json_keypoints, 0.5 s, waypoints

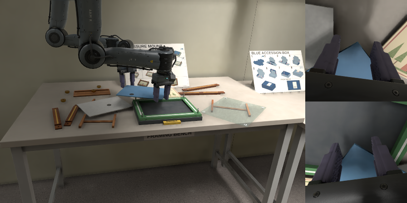R 349 -177 88, -1 8 -100, -99 -10 0, 49. L 279 82 85, 0 -7 -100, 99 11 -1, 49. Base. Camera -173 -1092 485, 43 82 -37, 89 -45 3
{"right": {"points": [350.6, -186.7, 207.1, 383.4, -173.2, 87.4, 315.0, -180.4, 87.6]}, "left": {"points": [279.1, 90.6, 204.3, 313.8, 86.0, 84.4, 245.0, 78.2, 84.8]}, "base": [0.0, 0.0, 0.000]}

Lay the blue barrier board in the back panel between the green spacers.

{"right": {"points": [438.2, -251.0, 206.5, 463.0, -226.7, 87.1, 403.3, -253.1, 87.2]}, "left": {"points": [288.7, -14.5, 206.6, 323.8, -11.2, 87.2, 263.8, -38.2, 87.0]}, "base": [-0.1, 0.0, 0.000]}
